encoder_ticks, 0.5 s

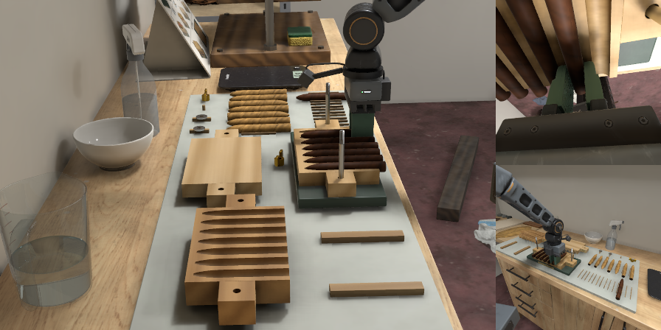R joints 28 16 116 0 48 -9, 407 -184 72, 0 0 -100, -32 -95 0, 17. Torso joints 512. Base. Camera 987 962 557, -28 -88 -40, -95 32 -3
2366,2225,3373,2048,2594,1946,17,512,0,0,2048

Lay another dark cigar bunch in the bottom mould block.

2365,2211,3369,2047,2612,1947,32,512,0,0,2048
